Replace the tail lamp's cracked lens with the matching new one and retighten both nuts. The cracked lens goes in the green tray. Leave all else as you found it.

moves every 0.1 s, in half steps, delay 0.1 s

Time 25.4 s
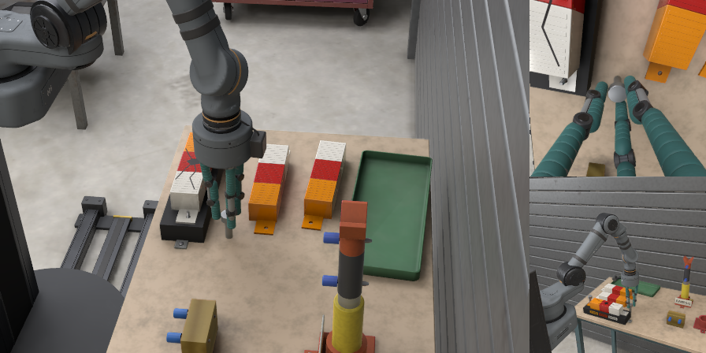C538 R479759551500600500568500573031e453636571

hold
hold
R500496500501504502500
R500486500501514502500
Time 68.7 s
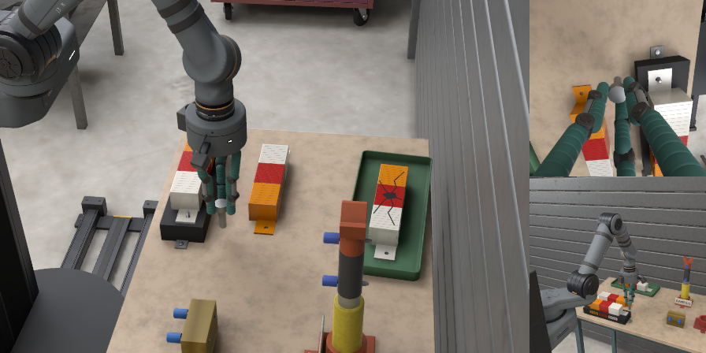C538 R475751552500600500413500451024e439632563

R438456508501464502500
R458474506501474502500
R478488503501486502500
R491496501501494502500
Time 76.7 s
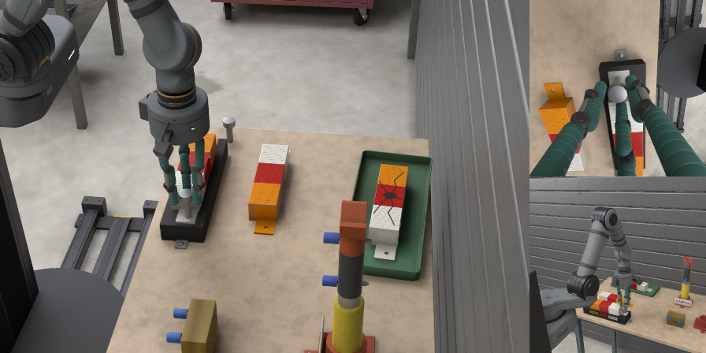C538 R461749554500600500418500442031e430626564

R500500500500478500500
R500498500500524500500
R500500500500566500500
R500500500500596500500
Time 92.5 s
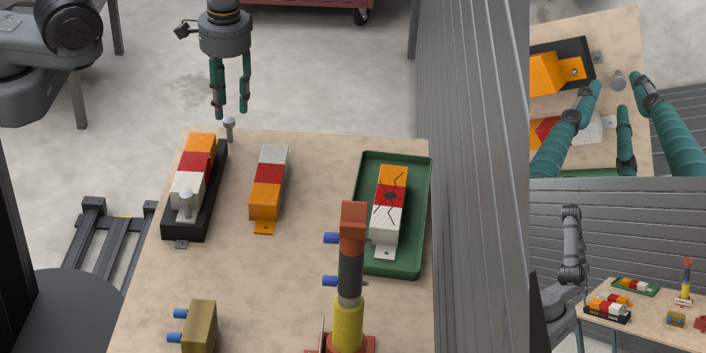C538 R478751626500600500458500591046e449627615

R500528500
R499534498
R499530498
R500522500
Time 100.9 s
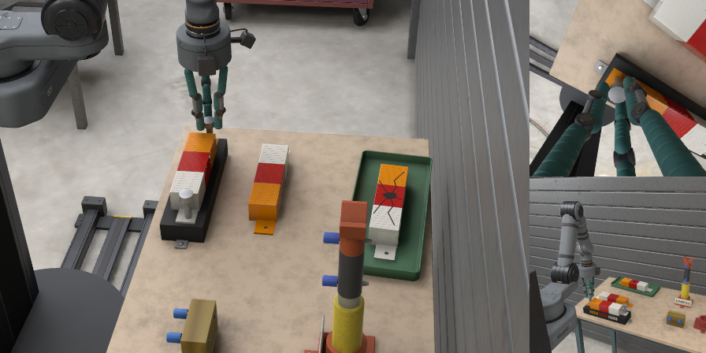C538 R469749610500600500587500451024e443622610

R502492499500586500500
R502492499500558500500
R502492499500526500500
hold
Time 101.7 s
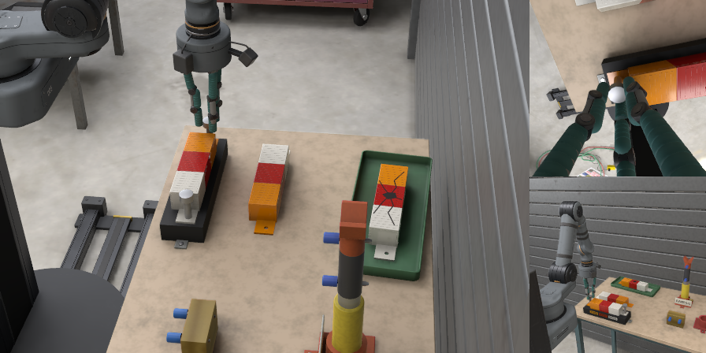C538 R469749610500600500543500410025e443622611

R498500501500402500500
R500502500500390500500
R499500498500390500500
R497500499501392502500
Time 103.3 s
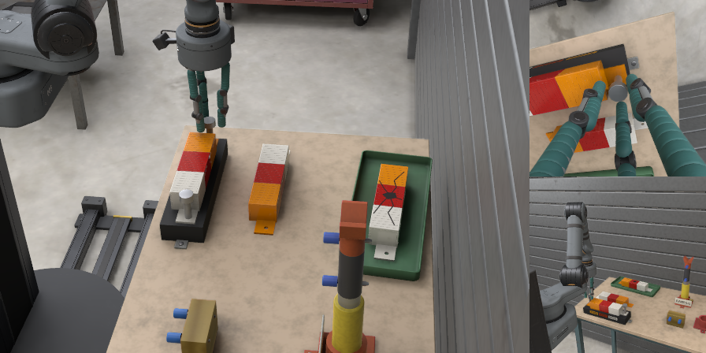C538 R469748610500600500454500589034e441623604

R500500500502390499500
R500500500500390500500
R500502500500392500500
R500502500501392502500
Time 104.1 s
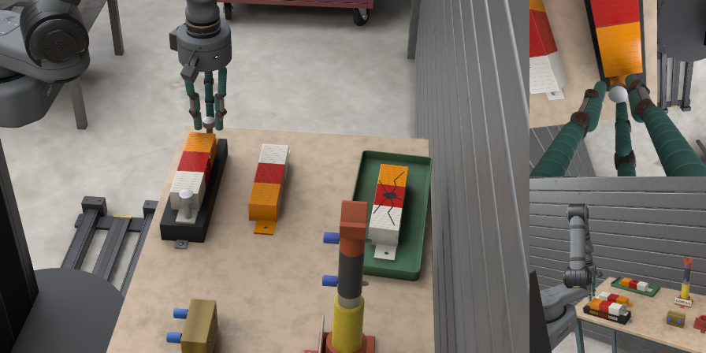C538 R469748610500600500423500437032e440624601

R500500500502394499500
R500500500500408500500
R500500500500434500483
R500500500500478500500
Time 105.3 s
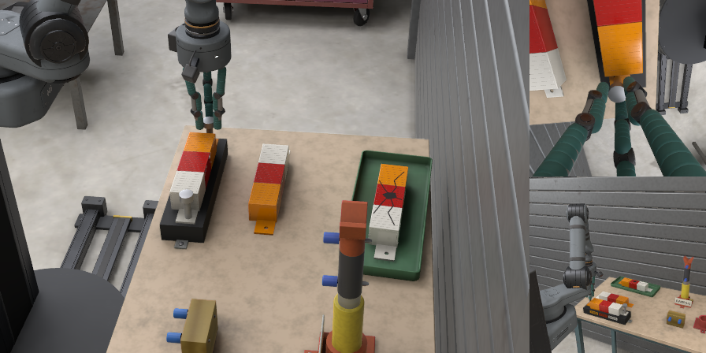C538 R469748610500600500405500470024e441624602

R502500499500608500500
R502500499500610500500
R502500499498610501500
R502500499498610501500
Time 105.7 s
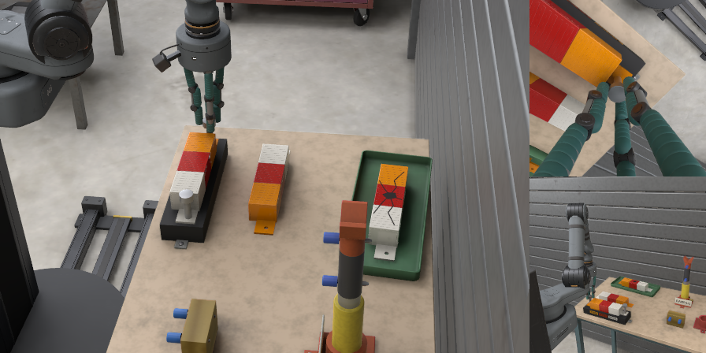C538 R469749610500600500413500550024e441623603

R502500499498610501500
R502500499498610501500
R502500499498610501500
R502500499498608501500
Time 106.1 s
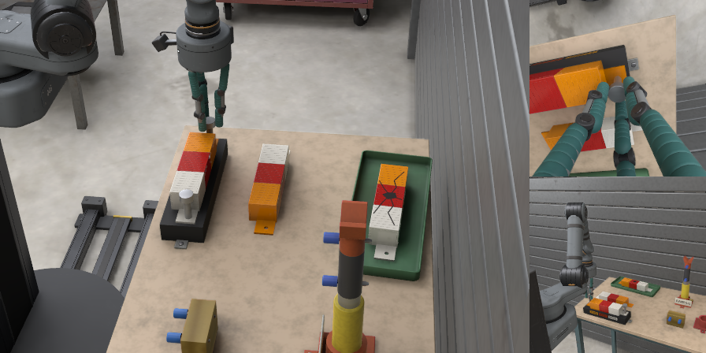C538 R469749610500600500469500595024e442623604

R502500499498608501500
R502500499498610501500e499500503
R502500499498610501500
R502500499498608501500
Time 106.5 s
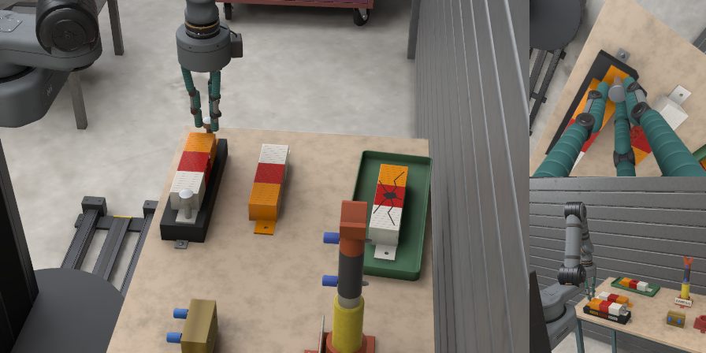C538 R469749610500600501550500587024e442622605

R502500499498610501500
R502500499498610501500
R502500499498610501500
R502500499498610501500
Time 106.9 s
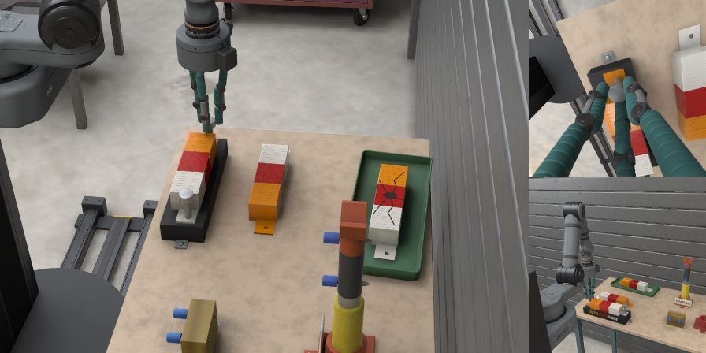C538 R469749610500600501598500522024e443622607

R502500499498608501500
R502500499498608501500
R502500499498606501500
R502500499498594501500
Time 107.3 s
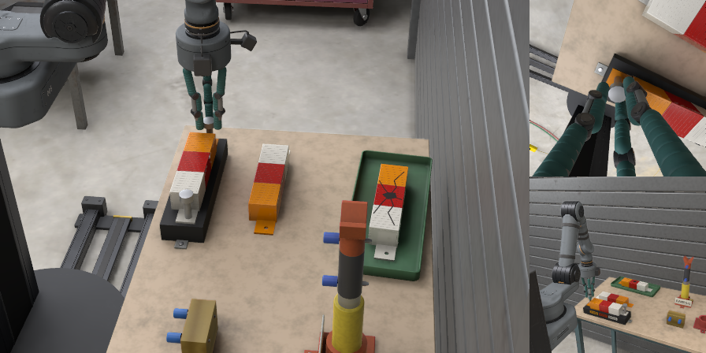C538 R469749610500600500582500442024e443622609

R502500499498574501500
R502500499498542501500
hold
hold
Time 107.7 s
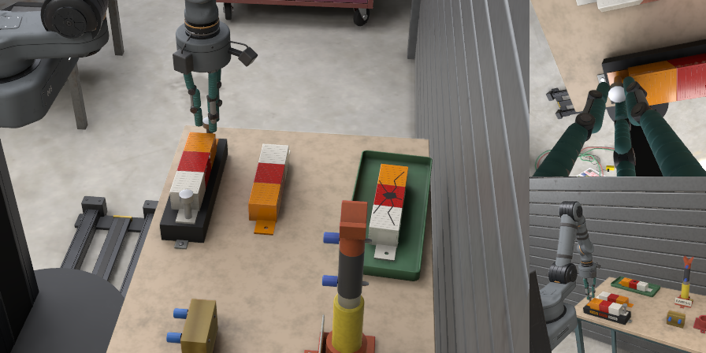C538 R469749610500600500540500408024e443622611

R502500499500480500510
R502500499500458500500
R500500500498428501500
R498500501498402501500
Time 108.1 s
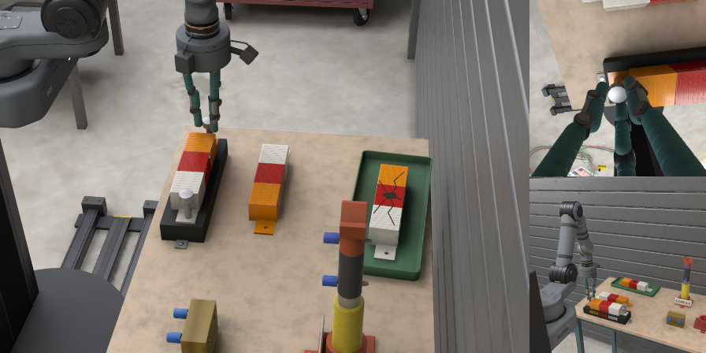C538 R469749610501600500552500414030e443622611

R500500500500392500500
R499500498502390499500
R499500498501392502500
R500500500501392502500
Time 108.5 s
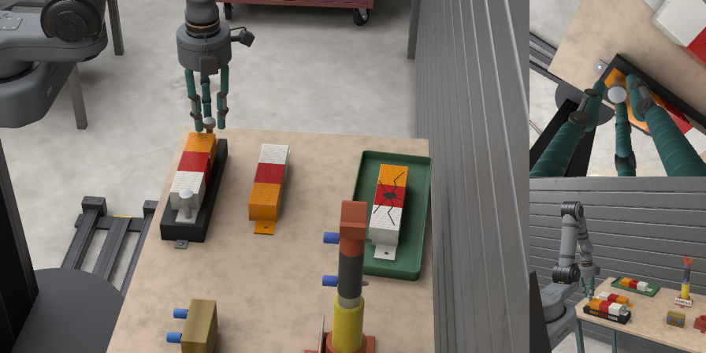C538 R469749610500600500599500487034e443622609

R501500502502392499500
R500500500502392499500
R497500499501390502500
R500500500501392502500
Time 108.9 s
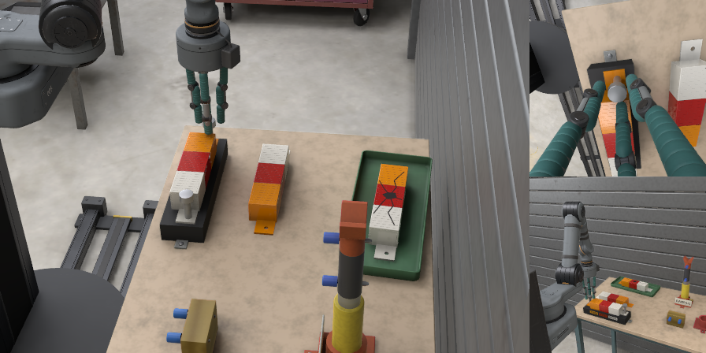C538 R469749610500600500577500564034e443622607

R500500500500392500500
R500500500502390499500
R500500500503390501500
R502500499501390502500
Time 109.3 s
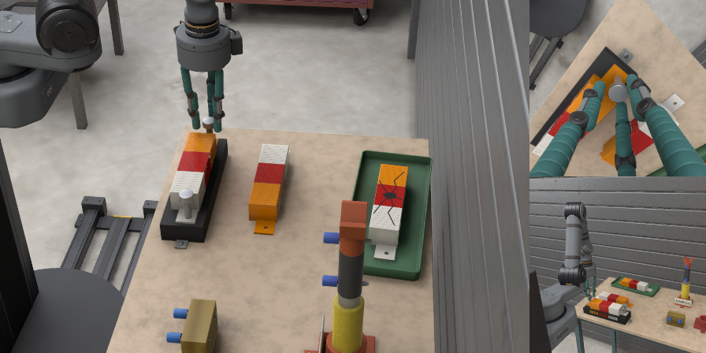C538 R469749610500600500504500600034e442623605

R500500500500392500500
R500500500502392499500
R500500500500390500500
R500500500500392500497
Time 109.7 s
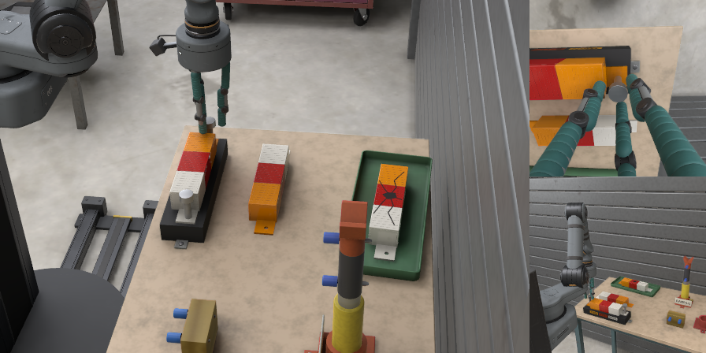C538 R469749610500600500429500570034e441623603

R501500502501392502500
R500500500501390502500
R499500498500390500500
R500500500502394499500
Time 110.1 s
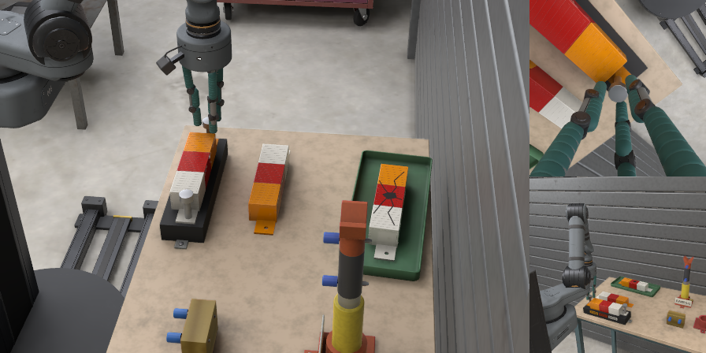C538 R469749610500600500400500505031e441624602

R500500500500410500500
R500500500500432500483
R500500500500476500500
R500500500500524500500
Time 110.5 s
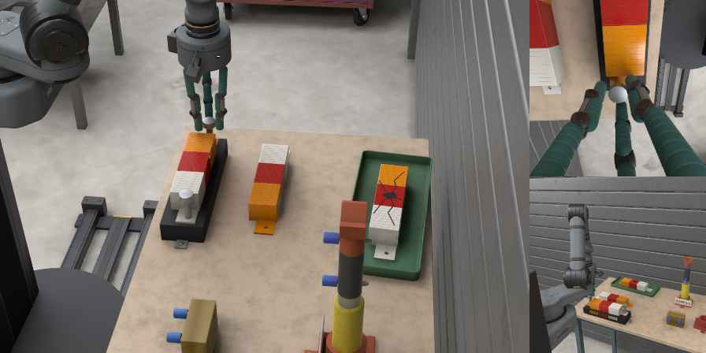C538 R469749610500600500419500441030e440624601

R500500500500566500500
R500500500500596500500
R500500500500608500500
R502500499500610500500
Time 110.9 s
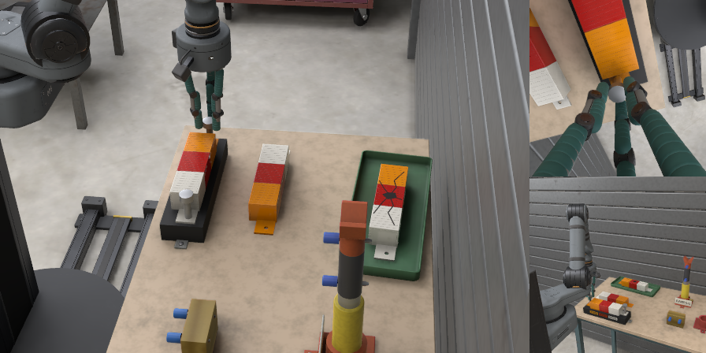C538 R469749610500600500402500480025e441624602

R502500499500610500500
R502500499500608500500
R502500499500608500500
R502500499498610501500
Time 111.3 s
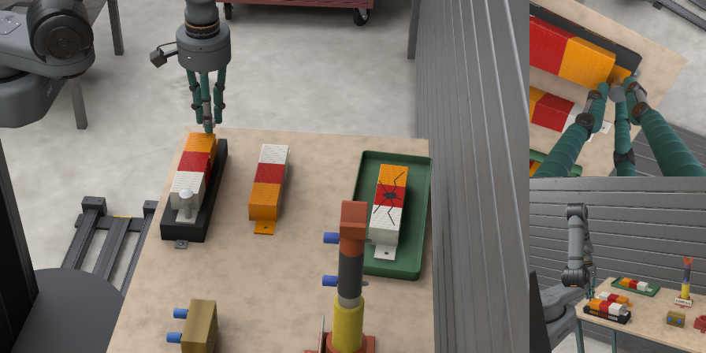C538 R469749610500600500419500559024e441623603

R502500499498610501500
R502500499500610500500
R502500499500610500500
R502500499498610501500e501498502
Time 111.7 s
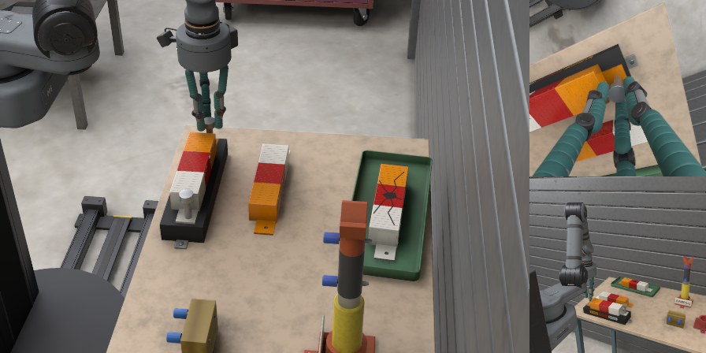C538 R469749610500600500489500599024e442623605

R502500499498610501500
R500500500500608500500
R500500500500610500500
R500500500498610501500
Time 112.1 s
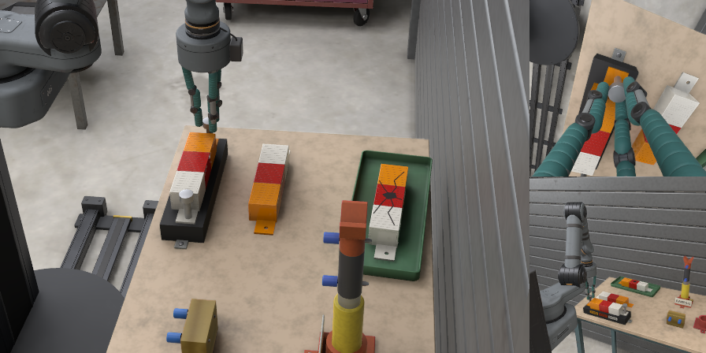C538 R469749610500600500566500575024e442623605

R500500500498610501500
R500500500498610501500
R500500500498608501500
R500500500498608501500
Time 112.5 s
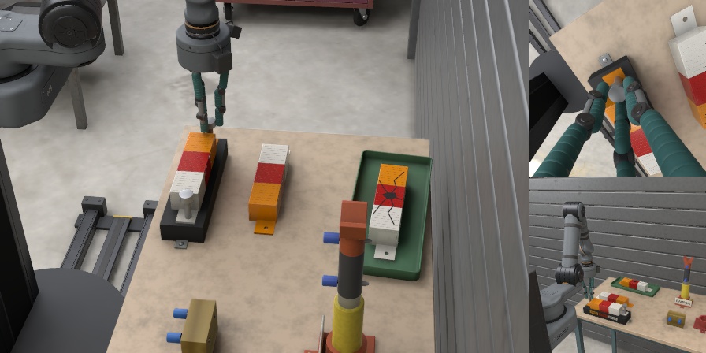C538 R469749610500600500600500501024e443622608

R500500500498610501500
R500500500498608501500
R500500500498594501500
R500500500500576500500
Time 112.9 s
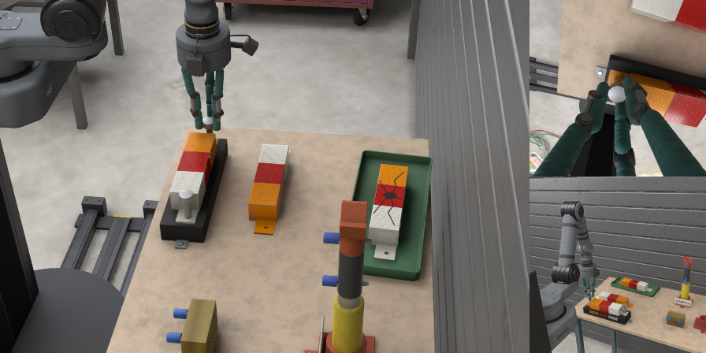C538 R469749610500600500569500428025e443622610

R500500500500546500500
hold
hold
hold
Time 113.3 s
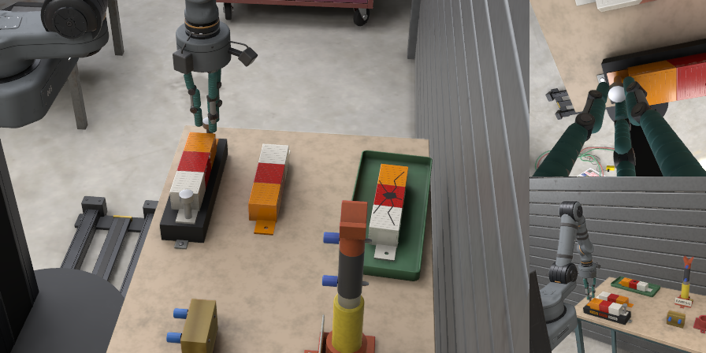C538 R469749610500600500541500409024e443622611

R500500500500484500510
R500500500500462500500
R500500500500430500500
R500500500500404500500
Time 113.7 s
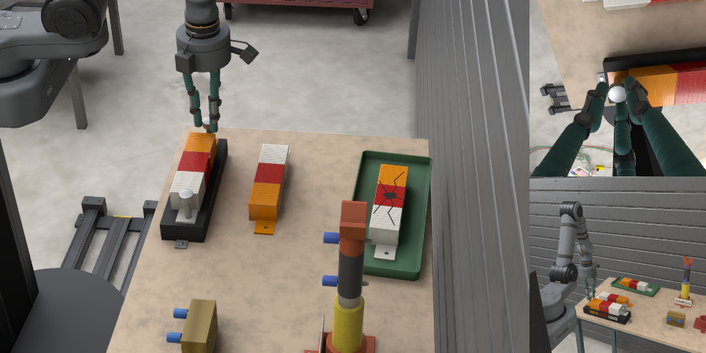C538 R469749610500600500558500419034e443622611

R500500500501392502500
R500500500501392502497
R502500499502390499500
R502500499502392499500
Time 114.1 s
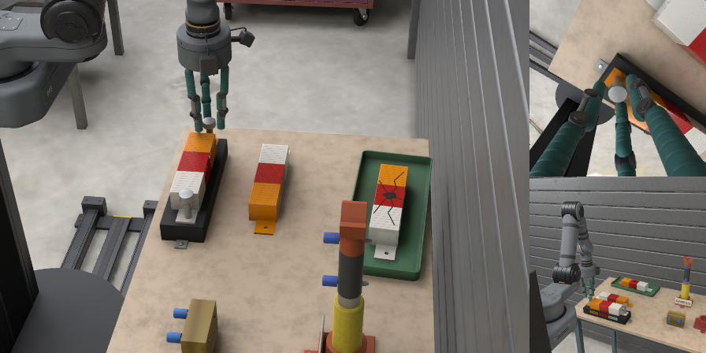C538 R469749610500600499597500476034e443622609

R499500498500392500500
R500500500501394502500
R500500500503410501500
R500500500502434499483
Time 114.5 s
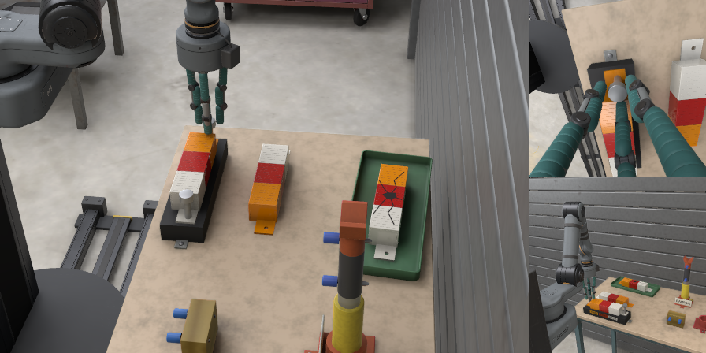C538 R469749610500600499583500555032e443622607

R500500500500478500500
R498500501500522500500
R500500500500566500500
R500500500500596500500
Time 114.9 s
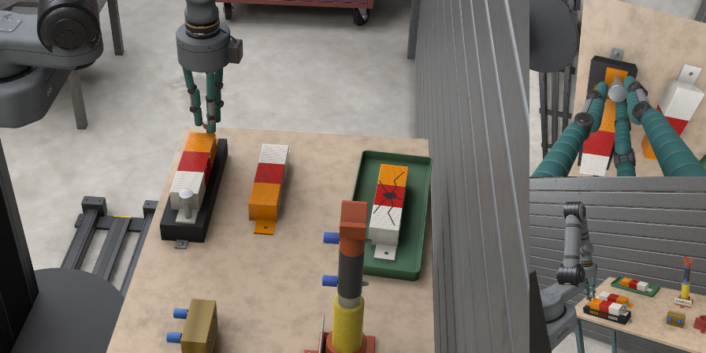C538 R469749610500600500571500571026e443622606

R500500500500608500500
R500500500500612500500
R500500500498612501500
R500500500498612501500
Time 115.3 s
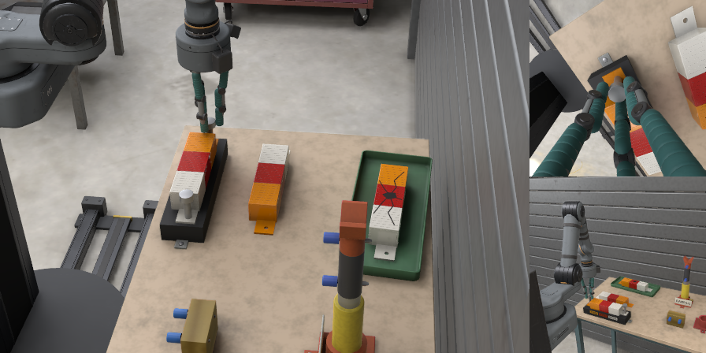C538 R469749610500600500600500502025e443622608

R500502500500612500500e502500503
R500502500500610500500
R500502500500596500500
R500502500498576501500
